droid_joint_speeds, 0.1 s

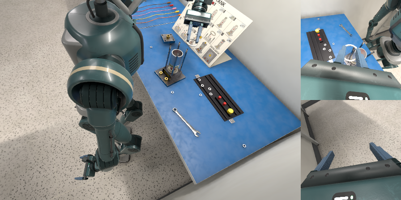R joints 1 23 -113 34 -78 43 -167, -183 -311 478, -82 -1 -57, -1 100 0, 110. L joints 86 67 -74 111 -41 70 -60, 386 147 1122, -14 -81 -57, -98 18 -1, 30. Torso joints 408. Base. Camera 165 -491 1568, 6 55 -84, 100 2 9

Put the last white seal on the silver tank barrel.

[0.00, 0.00, 0.00, 0.00, 0.00, -0.01, 0.00, 0.00, -0.02, 0.21, 0.04, 0.50, -0.02, -0.22, 0.21, 0.71, 0.000, 0.000, 0.000, 0.00]
